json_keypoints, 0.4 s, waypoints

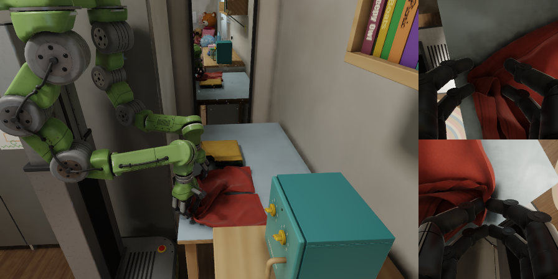R 333 -143 789, 0 0 -100, -65 -76 0, 0, tips 19 -9 145, 18 5 143, -18 5 143, -18 -5 143. L 361 69 799, 0 17 -99, 99 -14 -2, 35, tips 19 25 146, 18 -25 146, -18 -25 146, -18 26 146. Base. Camera 401 -803 1444, 2 88 -48, 100 -4 -2
{"right": {"points": [333.1, -143.1, 909.3, 339.8, -135.1, 789.3, 326.8, -150.4, 789.3], "thumb": [18.9, -9.3, 144.8], "index": [18.4, 4.9, 142.8], "middle": [-18.4, 4.6, 142.8], "ring": [-18.4, -4.6, 142.8]}, "left": {"points": [361.1, 49.1, 917.2, 388.6, 65.7, 798.3, 334.2, 73.2, 799.5], "thumb": [18.6, 25.5, 146.3], "index": [18.4, -25.5, 145.9], "middle": [-18.4, -24.8, 146.4], "ring": [-18.4, 25.7, 146.2]}, "base": [0.0, 0.0, 0.000]}

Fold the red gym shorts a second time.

{"right": {"thumb": [18.3, 20.7, 124.9], "index": [18.4, -32.3, 114.3], "middle": [-18.4, -30.6, 115.5], "ring": [-18.4, 30.6, 115.5]}, "left": {"points": [362.3, 50.2, 917.2, 383.5, 68.1, 798.6, 341.7, 74.1, 799.5], "thumb": [18.6, 18.2, 146.5], "index": [18.4, -19.5, 146.3], "middle": [-18.4, -17.2, 146.6], "ring": [-18.4, 18.1, 146.6]}, "base": [0.1, 0.0, 0.000]}
